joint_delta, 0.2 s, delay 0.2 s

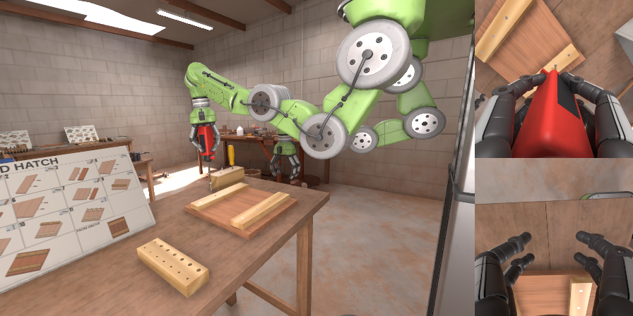R joints -10 -26 84 54 119 149 -50, 461 -130 73, 0 0 -100, -100 2 0, 63, tips 19 -39 146, 18 40 146, -18 39 146, -18 -39 146. L joints 1 29 77 11 107 165 -29, 599 197 235, -3 -4 -100, 69 72 -5, 17, tips 22 15 144, 18 -18 145, -18 -16 145, -18 18 145. Torso joints 682. Base. Camera -10 708 364, 65 -73 -21, -75 -66 -6

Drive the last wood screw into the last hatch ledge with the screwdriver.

R500499499502501499501501t500500500i500500500m500501500r500499500 L468511434539577420607485t497471484i499544472m499543471r499458473 T501 B500500500
